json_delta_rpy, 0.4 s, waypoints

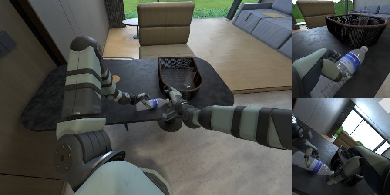R 446 187 181, 17 46 -87, 72 55 43, 81, tips 13 -10 103, 18 89 104, 3 90 105, -11 90 102. L 462 303 43, 29 -63 -72, -85 -51 10, 51, tips 13 -10 105, 17 -74 105, 4 -73 105, -11 -69 102. Camera 112 51 628, 49 40 -78, 63 -78 0

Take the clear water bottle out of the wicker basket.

{"right": {"position": {"x": 0.5, "y": 0.0, "z": -0.2}}, "left": {"position": {"x": -0.6, "y": -0.4, "z": -2.0}, "rotation": {"roll": 0.1, "pitch": 0.1, "yaw": 0.1}, "thumb": {"thumb_x": 0.1, "thumb_y": 1.1, "thumb_z": 0.0}, "index": {"index_x": 0.1, "index_y": -1.1, "index_z": 0.0}, "middle": {"middle_x": 0.0, "middle_y": -1.1, "middle_z": 0.0}, "ring": {"ring_x": 0.0, "ring_y": -1.0, "ring_z": 0.0}}}
